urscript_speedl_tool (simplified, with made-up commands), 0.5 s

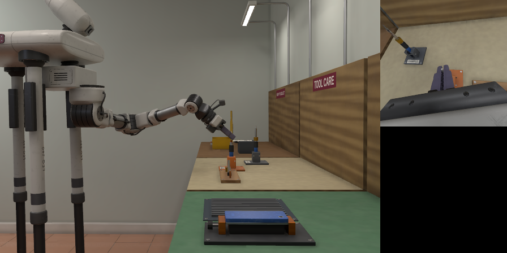R 181 109 1704, 75 65 15, 20 0 -98, 3. Camera 255, 0 4 100, 100 1 0

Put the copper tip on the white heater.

speedl(in_tool([-0.002, 0.000, -0.008, 0.00, 0.00, 0.00]), a=5)
rq_move(189)
